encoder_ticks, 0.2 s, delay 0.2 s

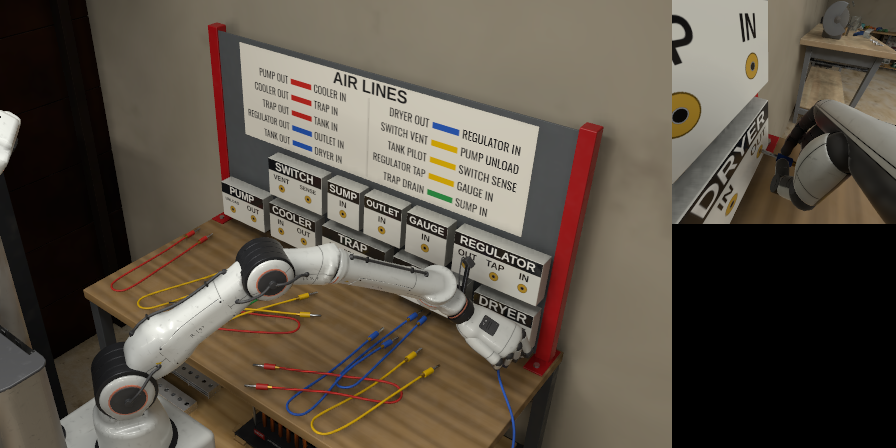R joints 31 50 66 -50 32 92, 793 -481 57, 48 1 -88, 1 -100 0, 0, tips 25 51 154, 26 79 157, 9 64 89, -15 61 79, -32 60 72. Torso joints 438. Base. Camera -510 -989 1251, 66 53 -53, 62 -78 0
2397,2622,2795,1474,2413,3094,0,25,51,154,26,79,157,9,64,89,-15,61,79,-32,60,72,438,0,0,2048

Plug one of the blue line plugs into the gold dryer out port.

2394,2636,2771,1481,2426,3081,0,26,57,151,27,74,154,9,65,88,-15,61,79,-31,60,72,438,0,0,2048
